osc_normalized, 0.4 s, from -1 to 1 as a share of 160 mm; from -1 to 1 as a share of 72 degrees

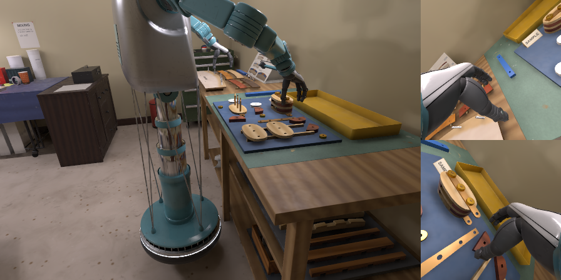R 462 -325 964, -1 0 -100, 99 14 -1, 77, tips 15 1 125, 21 93 126, 4 94 125. L 403 245 1040, 0 0 -100, -99 16 0, 84, tips 15 3 125, 21 -96 125, 4 -96 125. Base. Camera -218 -1164 1266, 32 85 -41, 93 -37 -5

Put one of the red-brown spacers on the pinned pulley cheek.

[0.100, -0.099, -0.226, -0.002, -0.006, 0.018, -0.66, 0.000, 0.000, 0.000, 0.000, 0.000, 0.000, 0.000, 0.000, 0.000, 0.000, 0.000, 0.000, 0.000, 0.000, 0.000, -0.76, 0.000, 0.000, 0.000, 0.000, 0.000, 0.000, 0.000, 0.000, 0.000, 0.000, 0.000, 0.000]
